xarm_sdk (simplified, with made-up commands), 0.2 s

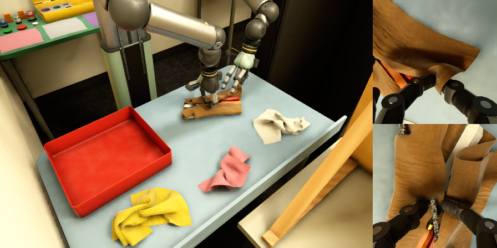R 372 105 35, -5 7 -100, -99 11 6, 15, tips 0 -17 145, 23 100 131, 0 15 146, -23 100 131. L 376 268 51, 6 -31 -95, -17 93 -31, 0, tips 0 11 146, 23 -78 145, 0 -5 148, -23 -78 145. Base. Camera 974 -440 714, -58 41 -70, 60 80 -2
right.set_servo_cartesian([372.4, 104.7, 35.3, 176.6, 3.5, -96.7])
right.set_gripper_position(99)
right.move_thumb(0.0, -17.4, 145.1)
right.move_index(23.0, 100.4, 131.2)
right.move_middle(0.0, 15.0, 146.2)
right.move_ring(-23.0, 100.2, 131.3)
left.set_servo_cartesian([376.5, 268.1, 50.8, -161.9, 0.2, -169.5])
left.set_gripper_position(0)
left.move_thumb(0.0, 11.2, 146.2)
left.move_index(23.0, -77.7, 144.8)
left.move_middle(0.0, -4.7, 147.6)
left.move_ring(-23.0, -77.8, 144.9)
base.move(0.0, 0.0, 0.0)

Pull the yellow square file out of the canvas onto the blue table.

right.set_servo_cartesian([372.4, 104.6, 34.9, 176.6, 3.5, -96.7])
right.set_gripper_position(41)
right.move_thumb(0.0, -12.3, 145.1)
right.move_index(23.0, 103.2, 128.4)
right.move_middle(0.0, 10.9, 147.2)
right.move_ring(-23.0, 102.3, 129.3)
left.set_servo_cartesian([376.4, 268.3, 50.8, -161.9, 0.2, -169.5])
left.move_thumb(0.0, -13.5, 133.3)
left.move_index(23.0, -77.6, 144.8)
left.move_middle(0.0, 29.3, 125.4)
left.move_ring(-23.0, -78.2, 145.0)
base.move(0.0, 0.1, 0.0)
